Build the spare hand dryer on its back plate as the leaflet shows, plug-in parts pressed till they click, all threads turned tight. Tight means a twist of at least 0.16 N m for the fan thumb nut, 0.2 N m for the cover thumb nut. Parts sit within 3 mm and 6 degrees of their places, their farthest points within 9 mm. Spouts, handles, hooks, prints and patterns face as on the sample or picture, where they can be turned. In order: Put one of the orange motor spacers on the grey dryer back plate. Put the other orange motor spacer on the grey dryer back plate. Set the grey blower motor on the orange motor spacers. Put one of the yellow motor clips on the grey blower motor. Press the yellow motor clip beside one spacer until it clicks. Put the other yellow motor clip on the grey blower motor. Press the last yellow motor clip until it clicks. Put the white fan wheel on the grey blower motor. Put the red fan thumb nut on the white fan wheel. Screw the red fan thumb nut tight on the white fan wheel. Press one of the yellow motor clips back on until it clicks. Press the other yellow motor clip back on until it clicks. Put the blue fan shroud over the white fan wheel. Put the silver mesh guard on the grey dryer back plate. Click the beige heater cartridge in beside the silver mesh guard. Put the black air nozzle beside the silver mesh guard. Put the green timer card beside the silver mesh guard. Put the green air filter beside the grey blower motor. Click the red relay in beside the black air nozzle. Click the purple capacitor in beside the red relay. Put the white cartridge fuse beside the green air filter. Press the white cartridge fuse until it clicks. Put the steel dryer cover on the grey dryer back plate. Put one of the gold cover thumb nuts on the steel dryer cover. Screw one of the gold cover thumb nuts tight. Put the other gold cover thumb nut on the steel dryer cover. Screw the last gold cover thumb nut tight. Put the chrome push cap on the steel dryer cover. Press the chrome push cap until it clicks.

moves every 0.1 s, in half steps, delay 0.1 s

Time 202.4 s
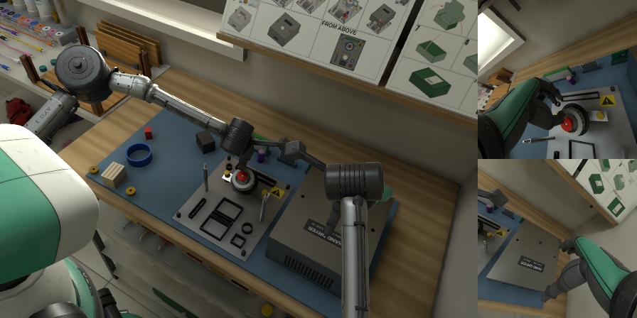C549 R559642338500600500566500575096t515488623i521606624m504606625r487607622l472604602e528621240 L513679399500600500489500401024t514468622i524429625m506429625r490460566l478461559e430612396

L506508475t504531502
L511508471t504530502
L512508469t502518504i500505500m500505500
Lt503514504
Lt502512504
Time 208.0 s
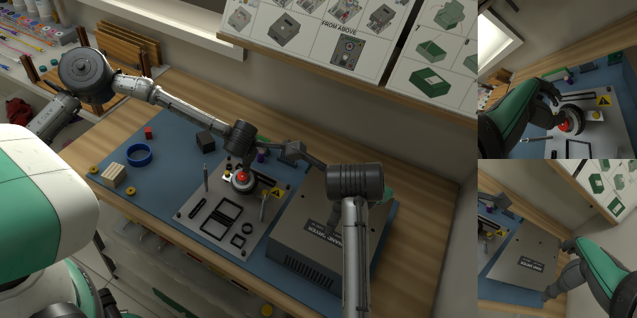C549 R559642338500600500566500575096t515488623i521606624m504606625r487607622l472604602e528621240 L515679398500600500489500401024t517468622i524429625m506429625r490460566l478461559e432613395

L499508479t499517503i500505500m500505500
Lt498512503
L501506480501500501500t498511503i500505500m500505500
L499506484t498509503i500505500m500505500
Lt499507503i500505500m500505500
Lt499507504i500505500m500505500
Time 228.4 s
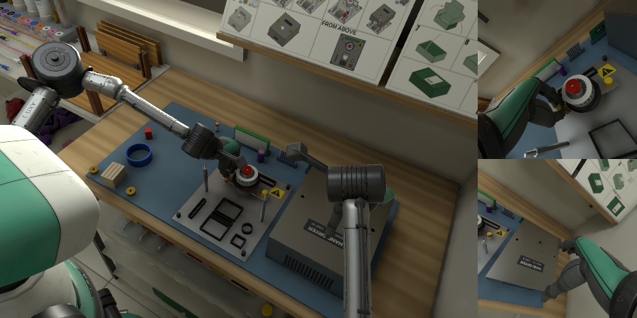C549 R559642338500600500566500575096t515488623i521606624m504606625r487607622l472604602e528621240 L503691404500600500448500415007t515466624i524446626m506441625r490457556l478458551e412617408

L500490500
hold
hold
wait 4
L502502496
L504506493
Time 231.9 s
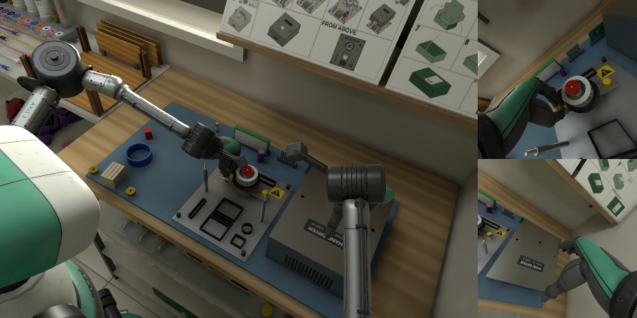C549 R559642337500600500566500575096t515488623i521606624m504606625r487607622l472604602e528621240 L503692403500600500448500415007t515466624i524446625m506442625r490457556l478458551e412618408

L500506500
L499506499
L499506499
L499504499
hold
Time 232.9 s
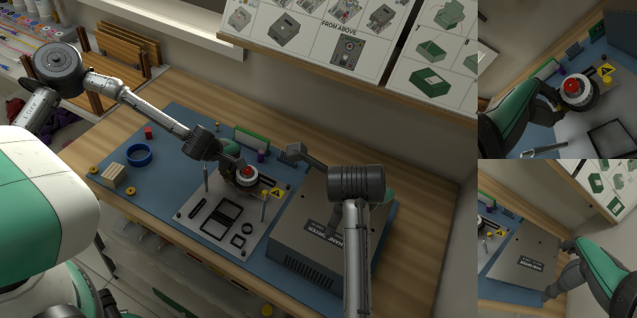C549 R559642337500600500566500575096t515488623i521606624m504606625r487607622l472604602e528621240 L503693403500600500448500415007t515466624i524446625m506442625r490457556l478458551e412618408

L499504499
L499506499
L500506500
hold
Lt501490497i499504498
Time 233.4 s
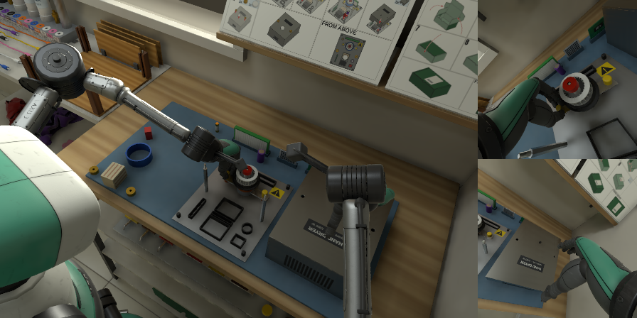C549 R559642337500600500566500575096t515488623i521606624m504606625r487607622l472604602e528621240 L503694403500600500448500415007t515466624i524446625m506442624r490457556l478458551e413619408

Lt501488496i499505498m500506497
Lt502487496
Lt501490497i499504499m500505498
Lt500497500i499501500m500502500
Lt500501500i500499500m500499500
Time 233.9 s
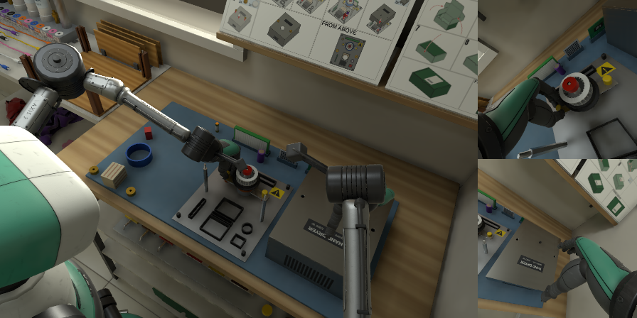C549 R559642337500600500566500575096t515488623i521606624m504606625r487607622l472604602e528621240 L503694403500600500448500415007t515466624i524446625m506441624r490457556l478458551e413619408

Lt500502500i500499500m500499500
Lt500502500i500498500m500498500
Lt500502500i500497500m500497500
Lt500505500i500492500m500494500r500501501l500501501
Lt500504500i500490500m500494500r500501502
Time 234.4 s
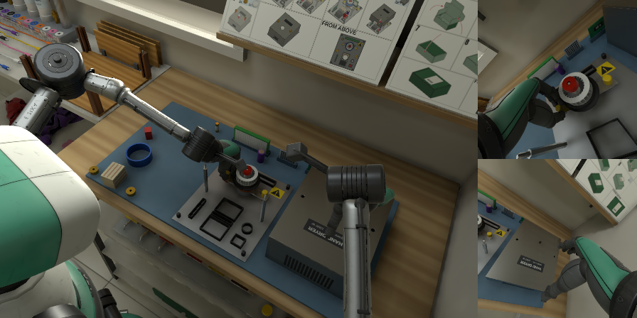C549 R559642338500600500566500575096t515488623i521606624m504606625r487607622l472604602e528621240 L503695403500600500448500415013t515469625i524443625m506438625r490457556l478458551e413619408

Li500492500m500497501r500502506l500501504
Lr500501504l501503505
Lr500502507l501502506
Lr500501505l501501504
Ll500499503
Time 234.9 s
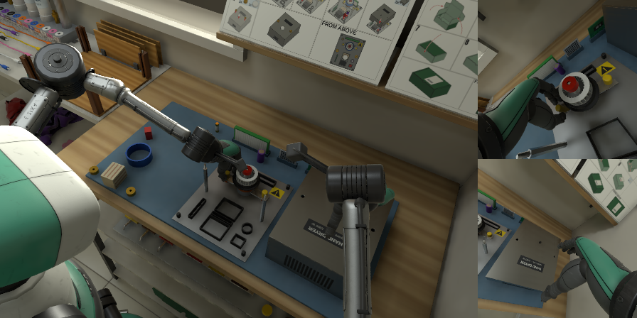C549 R559642337500600500566500575096t515488623i521606624m504606625r487607622l472604602e528621240 L503695403500600500448500415023t515472625i524434625m506434626r490459563l478461557e413619408

Lr500500502l500500502
hold
L499496499t500502500i500498500m500497500
L499476499t500505500i500495500m500494500
L500458503e490480495
L505466511
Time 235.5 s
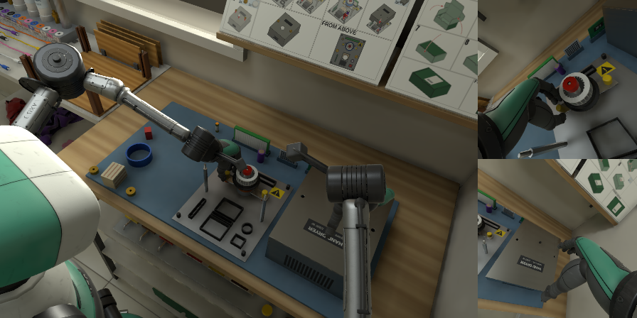C549 R559642338500600500566500575096t515488623i521606624m504606625r487607622l472604602e528621240 L503692403500600500448500415029t515475625i524431625m506430626r490460566l478461559e411617408

L509488521
L515500527
L515502527
L508502517
L503504506
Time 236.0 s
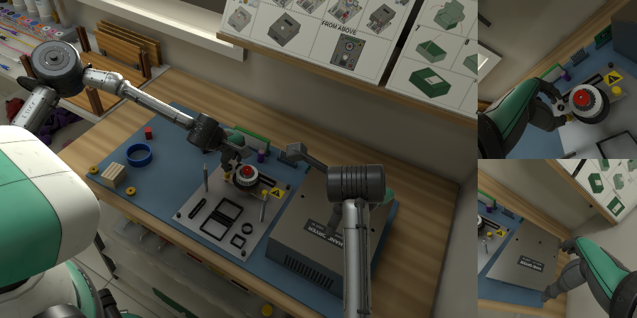C549 R559642338500600500566500575096t515488623i521606624m504606625r487607622l472604602e528621240 L506689409500600500448500415033t514477625i524429625m506428626r490460566l478461559e412618408

L500506500
L499508499
L499510499
L500510500
L500506500
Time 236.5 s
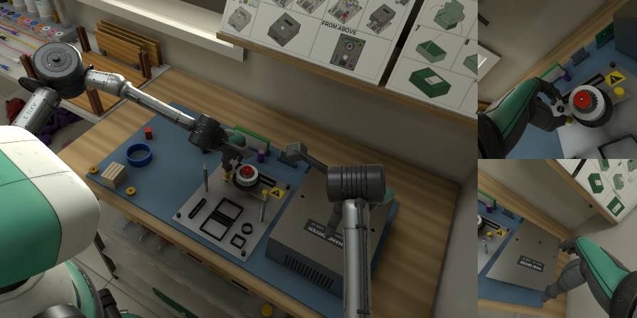C549 R559642337500600500566500575096t515488623i521606624m504606625r487607622l472604602e528621240 L506691409500600500448500415033t515477625i524429625m506428626r490460566l478461559e413619408

hold
Lt501500500
hold
hold
L499508501
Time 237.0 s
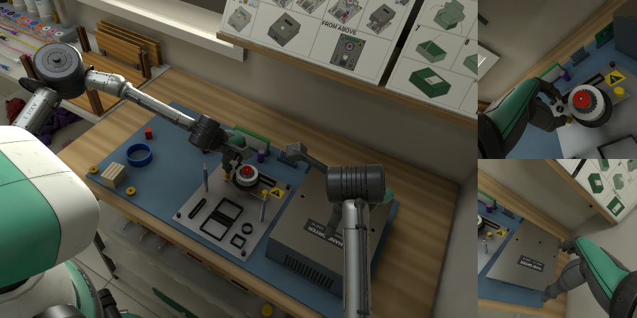C549 R559642337500600500566500575096t515488623i521606624m504606625r487607622l472604602e528621240 L506691409500600500448500415033t515478624i524429625m506428626r490460566l478461559e413619408

L499514501
L499522499
L499528499
L499532501
L497536503e511504497
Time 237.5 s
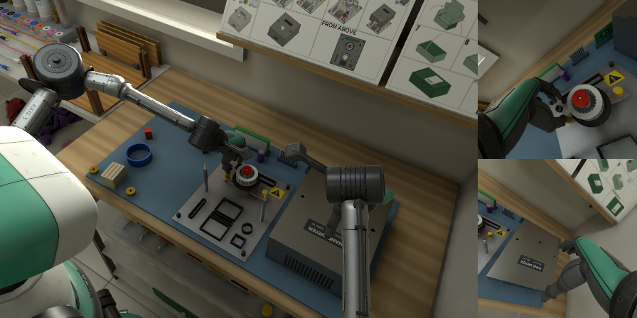C549 R559642337500600500566500575096t515488623i521606624m504606625r487607622l472604602e528621240 L506692409501600500448500415033t514477624i524429625m506428626r490460566l478461559e413619408

Lt502501501e507504499
Lt503501501
L498528504
L498520504
L498510504t503502502
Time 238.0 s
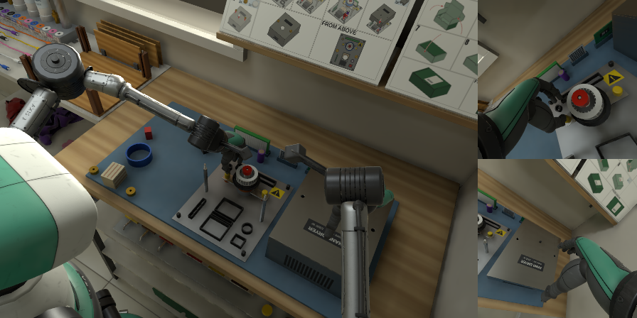C549 R559642337500600500566500575096t515488623i521606624m504606625r487607622l472604602e529621240 L506692409500600499448499415033t514477624i524429625m506428626r490460566l478461559e413619408

L499504501
L500502500t502502501
hold
hold
L499500499
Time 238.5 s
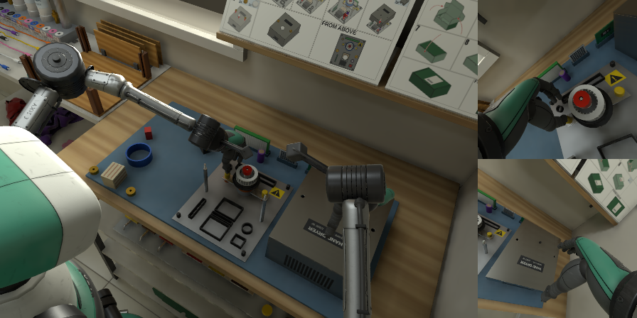C549 R559642337500600500566500575096t515488623i521606624m504606625r487607622l472604602e529621240 L506691409500600499448500415034t515478625i524429625m506428626r490460566l478461559e413618408

L499494499
L500488500t501501500
L500486500t499500500
Lt498499499
L500496500
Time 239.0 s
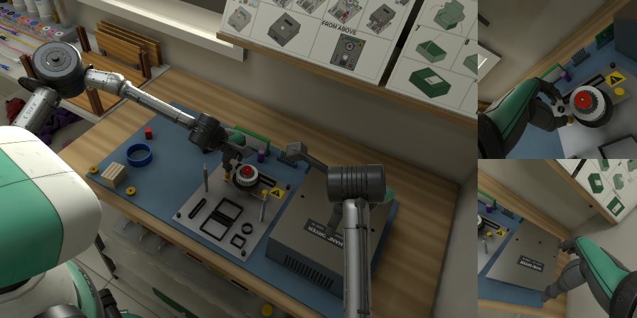C549 R559642337500600500566500575096t515488623i521606624m504606625r487607622l472604602e529621240 L506689409500600500448500415035t516479625i524429625m506428626r490460566l478461559e412618408

hold
L500500500
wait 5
L499500499
Ri501500500r500492501l500499501
Ri502500500m501500500r500462496l502480507
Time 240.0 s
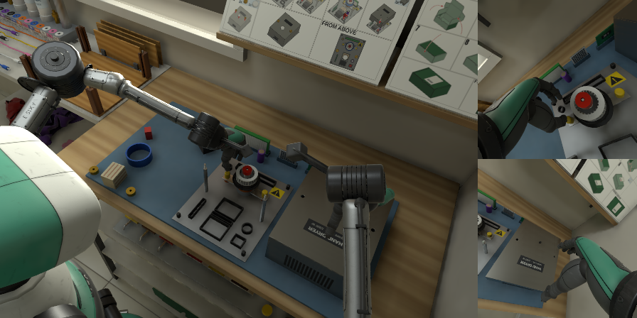C549 R559642337500600500566500575096t515488623i521606624m504606625r487607622l472604602e529621240 L506689409500600500448500415034t515478624i524429625m506428626r490460566l478461559e412618408

Rm502500500r502437471l505448499
Ri502500500m502500500r502445450l507437472
Rr502471451l505457452
Rr501494471
hold
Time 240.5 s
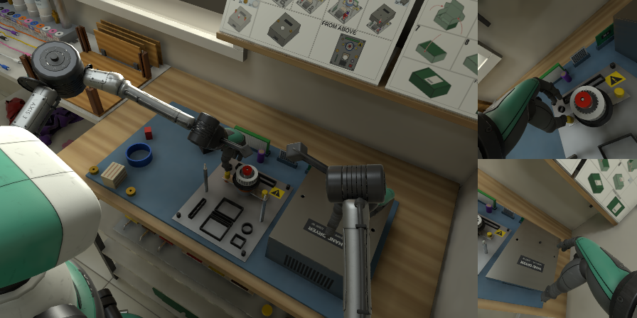C549 R559642337500600500566500575096t515488623i524605624m506606625r489540572l479538571e529621240 L506689409500600500448500415034t515478624i524429625m506428626r490460566l478461559e412618408

Rr501501497
R497504506t500505501i500491501m500494500l501500498 L496498501499502501500
R491510514t500511501i500486501m500489500r500501499 L487492504499504501500
R482518528t500511501i500486500m500488500e501492516 L471478511500512500500
R473526542t500513500i500489500m500488500l500500499 L454464519500520500500
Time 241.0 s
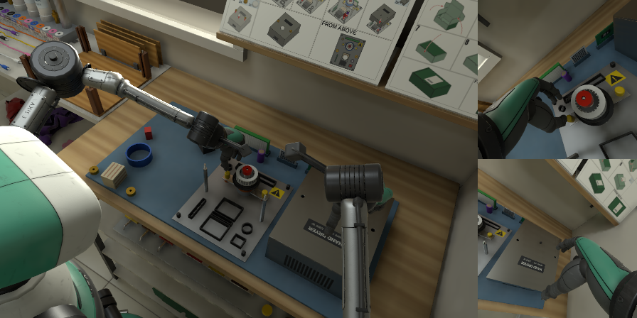C549 R558644339500600500566500575086t515495624i524594626m506599625r490540566l479539560e529621242 L504688410499600500446499416034t515478624i524429625m506428626r490460566l478461559e408617409

R466530551t500512500i500488500m500488500 L439452525500528500500
R463538554t500513500i500487500m500488500 L427450528500532500500
R465536556t500513500i500488500m500488500 L423444529500534500500
R466536554t500512500i500488500m500488500 L421442530500536500500
R466534551t500510500i500490500m500488500 L424444528499534501500
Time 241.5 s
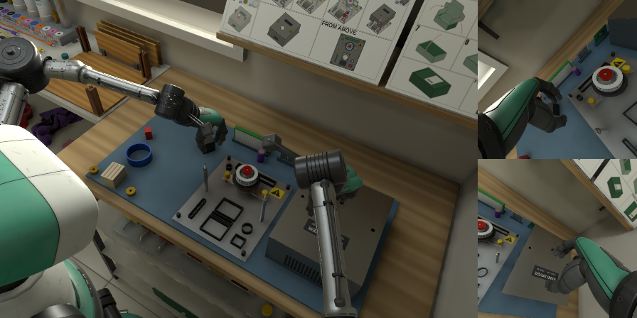C549 R551651352500600499566500575053t515512624i524578625m506582625r490541566l479539560e530620250 L489677416500600500428500431034t515478624i524429625m506428626r490460566l478461559e387619411

R466534551t500509500i500495500m500489500e499498545 L431448524499532501500
R466536554t500508500i500497500m500495500e496494548 L447458520499526501500
R467536553503502500500t500503500m500496500 L464472515500516500500
R467536553m500499500 L480486508500508500500
R467534553t501509498i499494499m500494498r500500499l500500499
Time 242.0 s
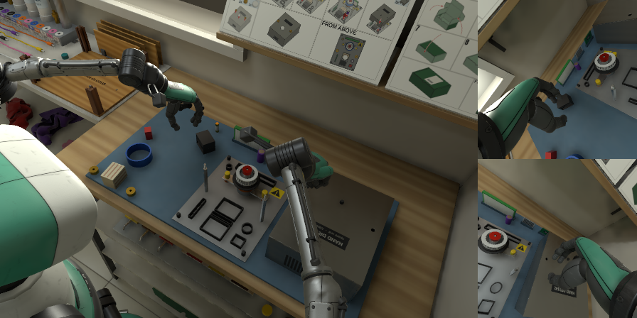C549 R541662367500600500566500575028t515525624i524568625m506568625r490541566l479539560e530621265 L473665422500600500413500451034t515478624i524429625m506428626r490460566l478461559e366627409

R466534554t500502500i500499500m500499500r500499500l501500500
R467536553t500509498i499496499m500496499r500500499l500500499
R467536553t499497501i500503500m500502501r500500501l500500501
R466538551e486510555
R471540544e486508546 Le499494499
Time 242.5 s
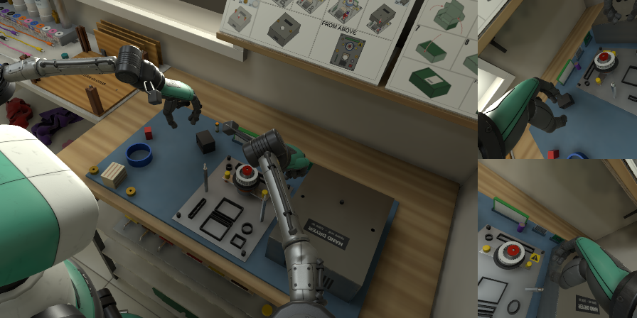C549 R533671381500600500566500575020t515530624i523565625m506565625r490540566l479539559e527624279 L472665422500600500412500452034t515478624i524429625m506428626r490460566l478461559e366627409

R479544533
R488544519
R493550507
R499546501 L500500500
R500538500
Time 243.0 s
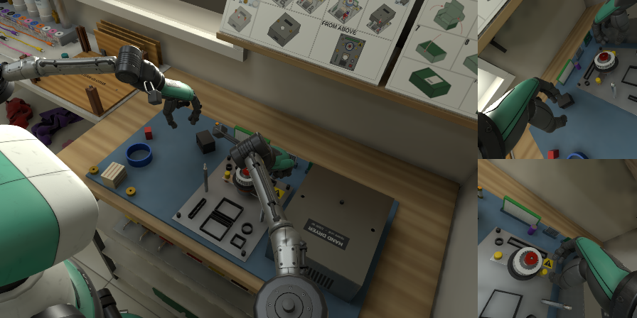C549 R529683387500600500567500575025t515527624i523568625m506567625r490540566l478539560e526629285 L472665422500600500412500452034t515478624i524429625m506428626r490460566l478461559e366626409

R499524499
R499510499
hold
hold
hold
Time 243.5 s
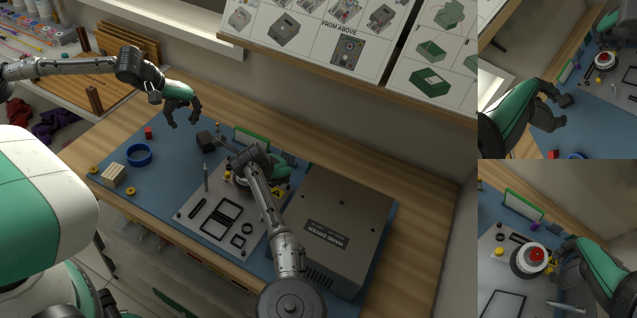C549 R529688387500600500567500575025t515527624i523568625m506567625r490540566l478539560e526630285 L472665422500600500412500452034t515478624i524429625m506428626r490460566l478461559e366626409

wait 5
L500498500
hold
hold
hold
R501506499
R502514496
R503522494
R502526496500498500500e501504499
R501524499
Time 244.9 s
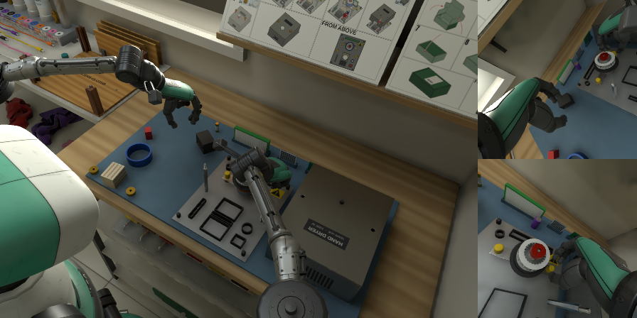C549 R529692387500600500566500575025t515527624i523568625m506567625r490540566l478539560e527632284 L472665422500600500412500452034t515478624i524429625m506428626r490460566l478461559e366626409

R500518500
R500510500
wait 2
Rt500504500i500499500m500497500
Rt500506500i500496500m500495500
hold
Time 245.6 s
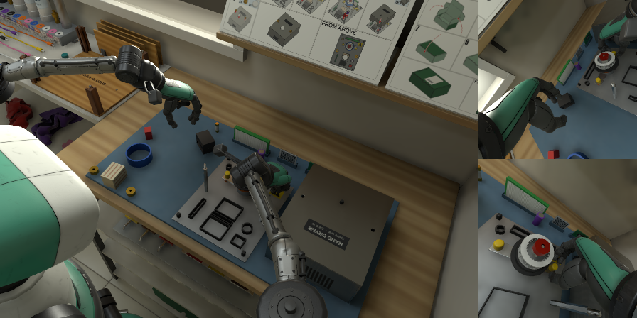C549 R529695387500600500566500575025t515527624i523567625m506567625r490540566l478539560e527633284 L472665422500600500412500452034t515478624i524429625m506428626r490460566l478461559e366626409

Rt500505500i500496500m500495500
Rt501500500i500496500m500495500
Rt500499500i500496500m500495500
Ri500496501m500495500
Ri500496500m500495500
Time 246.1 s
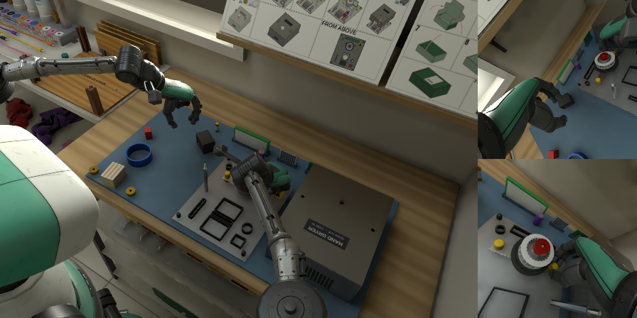C549 R529694387500600500566500575013t515531625i523561625m506558625r490540566l478539560e527633284 L472665422500600500412500452034t515478624i524429625m506428626r490460566l478461559e366626409

Ri500495500m500495500
Ri500494500m500495500
Ri500495500m500500499
Rt501506499i500499499m500498499r500500499l500500499
Rt501512497i499497498m500496497r500500497l501500498
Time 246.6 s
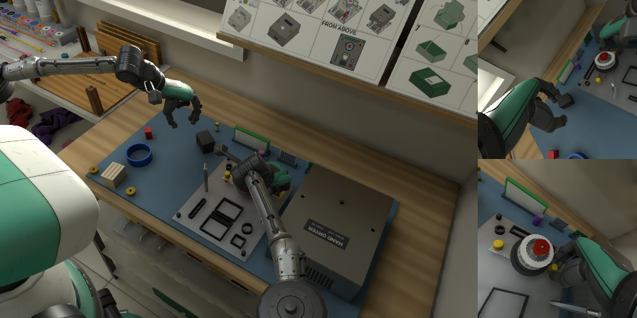C549 R529694387500600500566500575010t515530625i524556626m506554626r490540566l478539560e527632285 L472665422500600500412500452034t515478624i524429625m506428626r490460566l478461559e366626409

Rm500495498l501500497
Ri499496498r500500497
Ri499494498m500494498r500500497l501500497
Rr500500497
Rt501510497r500500497l501500498
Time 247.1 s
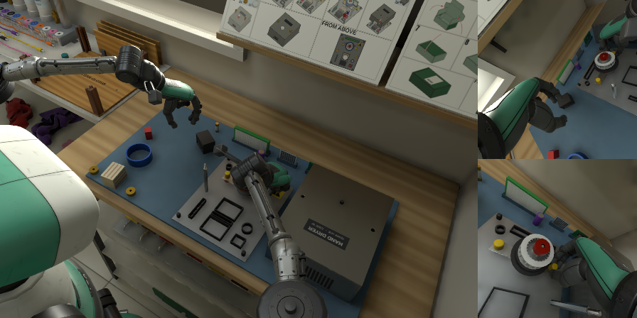C549 R529695387500600500566500575008t515532624i524557625m507553626r490540562l479539556e527633284 L472665422500600500412500452034t515478624i524429625m506428626r490460566l478461559e366626409

Rr500500497l500500498
Rt501511497l500500498
R497496500r500501497l500500498
Ri498494498m499494497l500501498
R500496500t501512497
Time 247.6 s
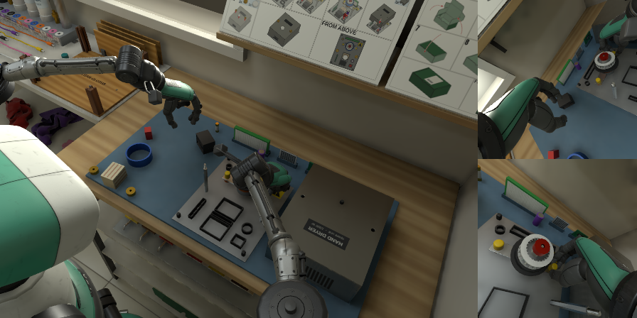C549 R529694387500600500566500575007t515532624i524557626m507553626r490541558l479540553e527632284 L472665422500600500412500452034t515478624i524429625m506428626r490460566l478461559e366626409

Rr499501499l500501499
Rr499501499l500501499
R499498499i499493497
Rr500501499l500501499
R500498500t501513496r500501499
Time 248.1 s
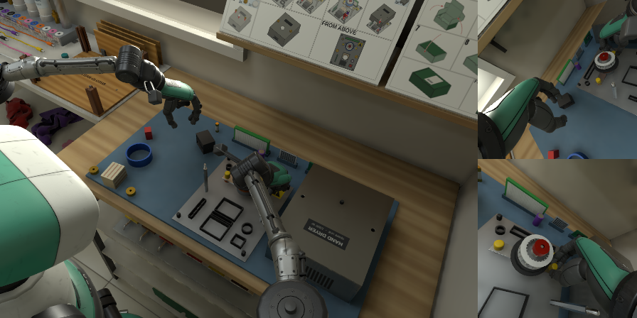C549 R529694387500600500566500575007t515533625i524557625m506553626r490542557l478541551e527632284 L472665422500600500412500452034t515478624i524429625m506428626r490460566l478461559e366626409

R500494500
R500488500r500501499
R500484500
R500486500
R500492500
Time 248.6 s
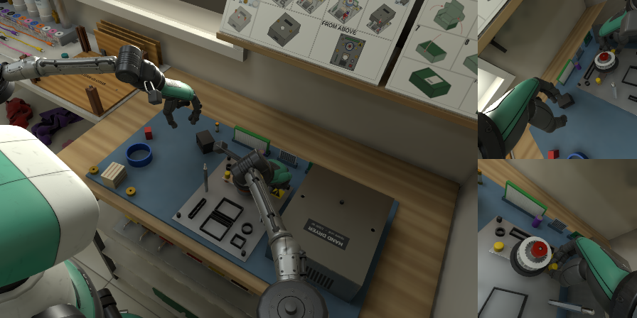C549 R529691387500600500566500575007t515533625i524557625m506553626r490543556l478542551e527631284 L472665422500600500412500452034t515478624i524429625m506428626r490460566l478461559e366626409

R501496499
hold
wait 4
R496502498
hold
R497504500
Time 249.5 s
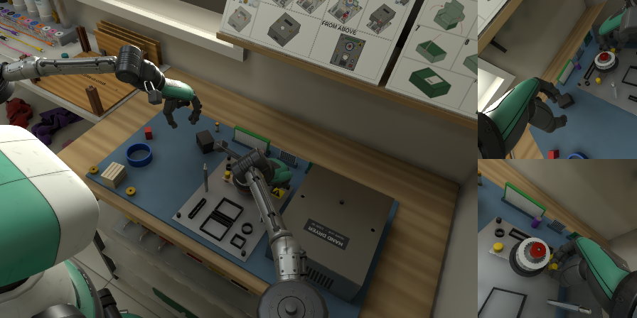C549 R529691387500600500566500575007t515533625i524557625m506553626r490543556l478542551e527631284 L472665422500600500412500452034t515478624i524429625m506428626r490460566l478461559e366626409

R500504500
R501506499
R504506499
R501506499
R500504500
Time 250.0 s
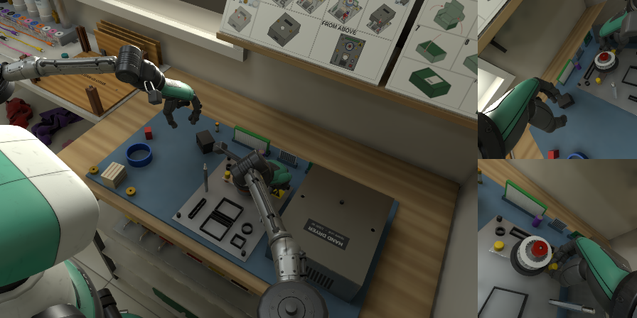C549 R529693386500600500566500575007t515533624i524557625m506553626r490543556l478542551e527632284 L472665422500600500412500452034t515478624i524429625m506428626r490460566l478461559e366626409

R497502500
hold
hold
hold
hold
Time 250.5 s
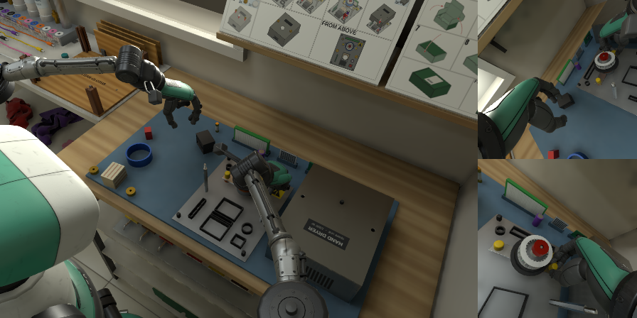C549 R529693387500600500566500575007t515533624i524557625m506553626r490543556l478542551e527632284 L472665422500600500412500452034t515478624i524429625m506428626r490460566l478461559e366626409

hold
hold
R497498500
hold
hold
R499502499
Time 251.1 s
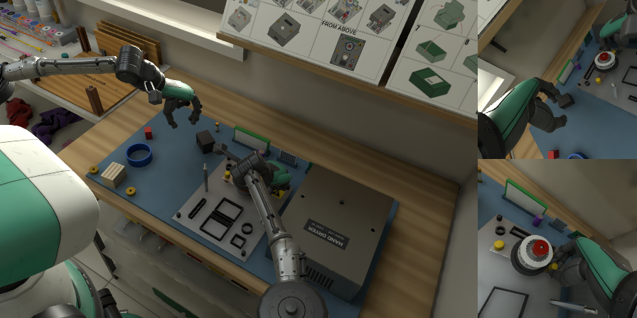C549 R529693387500600500566500575007t515533624i524557625m506553626r490543556l478542551e527632284 L472665422500600500412500452034t515478624i524429625m506428626r490460566l478461559e366626409

R499504499
R499506499
R497506500
hold
R497502500
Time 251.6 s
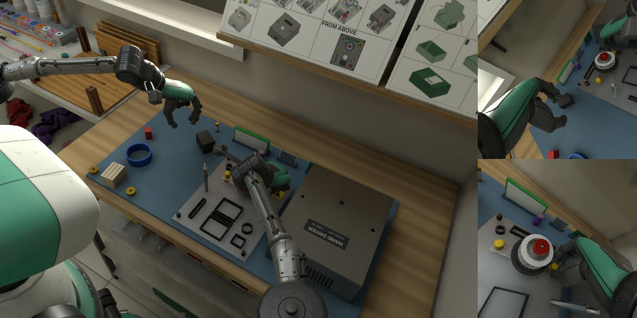C549 R529694387500600500566500575007t515533624i524557625m506553626r490543556l478542551e527633284 L472665422500600500412500452034t515478624i524429625m506428626r490460566l478461559e366626409

hold
hold
Rt501506498i499496498m500496498
Rt501500500i500499500m500499500
Rt500499500i500501500m500501500
Rt500499500i500502500m500502500
